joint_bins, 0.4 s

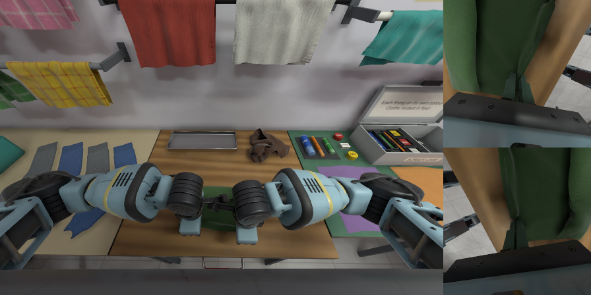R joints 86 25 -88 126 61 -98 10, 316 -64 793, 0 -2 -100, 100 -3 0, 1. L joints 87 29 -87 125 63 -95 3, 334 77 793, 0 0 -100, -100 1 0, 9. Torso joints 406. Base. Head 0 48. Camera 191 0 1310, 67 0 -74, 0 -100 0

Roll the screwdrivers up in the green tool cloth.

128 128 128 128 128 128 128 4 128 128 128 127 128 128 127 8 128 128 128 128 128 128
